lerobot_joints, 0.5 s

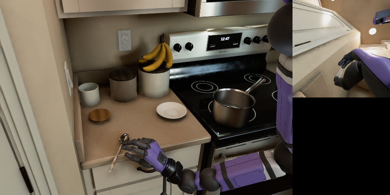R joints 24 -21 88 7 57 -11, 352 -183 79, 79 -62 -3, 15 15 98, 35, tips 15 22 122, 23 73 123, 7 73 123, -8 31 78, -18 32 70. Torso joints 457. Base. Camera 448 371 606, -25 -83 -50, -96 29 0
{"j1.pos": 24.5, "j2.pos": -21.4, "j3.pos": 88.5, "j4.pos": 7.3, "j5.pos": 57.4, "j6.pos": -11.5, "grip.pos": 38, "thumb_x.pos": 14.7, "thumb_y.pos": 22.3, "thumb_z.pos": 122.0, "index_x.pos": 23.4, "index_y.pos": 72.6, "index_z.pos": 122.8, "middle_x.pos": 6.5, "middle_y.pos": 72.8, "middle_z.pos": 123.3, "ring_x.pos": -8.3, "ring_y.pos": 31.4, "ring_z.pos": 78.4, "little_x.pos": -18.1, "little_y.pos": 32.2, "little_z.pos": 70.3, "t1.pos": 457.2, "forward.pos": 0.0, "left.pos": 0.0, "turn_left.pos": 0.0}

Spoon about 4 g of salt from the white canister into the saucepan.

{"j1.pos": 24.4, "j2.pos": -21.8, "j3.pos": 89.6, "j4.pos": 7.3, "j5.pos": 56.6, "j6.pos": -11.5, "grip.pos": 38, "thumb_x.pos": 14.9, "thumb_y.pos": 22.6, "thumb_z.pos": 122.1, "index_x.pos": 23.4, "index_y.pos": 72.7, "index_z.pos": 123.5, "middle_x.pos": 6.5, "middle_y.pos": 73.3, "middle_z.pos": 123.2, "ring_x.pos": -8.3, "ring_y.pos": 31.4, "ring_z.pos": 78.1, "little_x.pos": -17.7, "little_y.pos": 31.9, "little_z.pos": 70.7, "t1.pos": 406.7, "forward.pos": -0.1, "left.pos": 0.0, "turn_left.pos": 0.0}
